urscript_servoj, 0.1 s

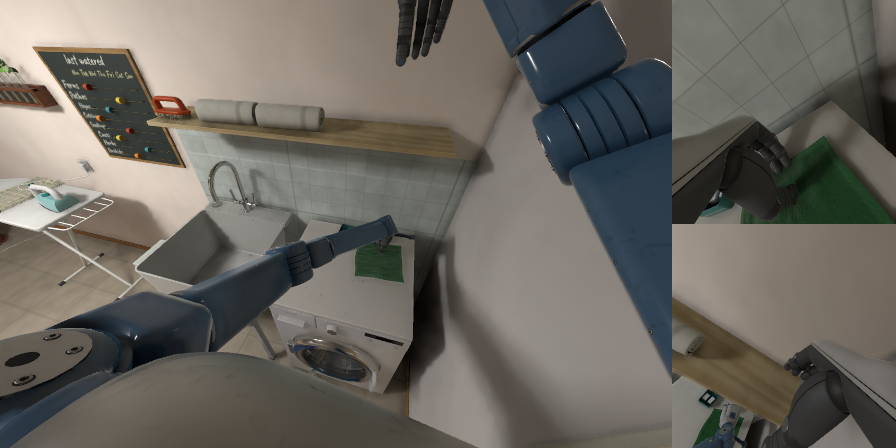R joints 103 -5 -44 58 40 -111 43, 826 101 817, 0 0 -100, 100 0 0, 136, tips 21 -15 175, 30 148 177, 6 149 178, -18 150 173, -40 147 146. L joints 53 7 -64 46 17 -55 59, 952 76 22, 1 1 -100, -98 -19 -2, 30, tips 21 -42 176, 30 -93 177, 6 -93 178, -18 -91 173, -40 -94 155. Torso joints 598. Camera 138 30 869, 70 26 -66, 34 -94 0
servoj([1.7912, -0.0918, -0.7728, 1.0154, 0.7058, -1.9364, 0.7521]) # right
rq_move(0) # right
set_thumb([0.021, -0.015, 0.175]) # right
set_index([0.030, 0.148, 0.177]) # right
set_middle([0.006, 0.149, 0.178]) # right
set_ring([-0.018, 0.150, 0.173]) # right
set_little([-0.040, 0.147, 0.146]) # right
servoj([0.9321, 0.1277, -1.1090, 0.8043, 0.2966, -0.9529, 1.0282]) # left
rq_move(199) # left
set_thumb([0.021, -0.042, 0.176]) # left
set_index([0.030, -0.093, 0.177]) # left
set_middle([0.006, -0.093, 0.178]) # left
set_ring([-0.018, -0.091, 0.173]) # left
set_little([-0.040, -0.094, 0.155]) # left
set_torso([0.598])

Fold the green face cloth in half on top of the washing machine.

servoj([1.7923, -0.0923, -0.7726, 1.0121, 0.7058, -1.9353, 0.7509]) # right
servoj([0.9291, 0.1345, -1.1083, 0.8200, 0.2895, -0.9604, 1.0342]) # left
rq_move(222) # left
set_thumb([0.022, -0.051, 0.174]) # left
set_index([0.030, -0.089, 0.176]) # left
set_middle([0.006, -0.090, 0.177]) # left
set_ring([-0.018, -0.089, 0.173]) # left
set_little([-0.039, -0.092, 0.155]) # left
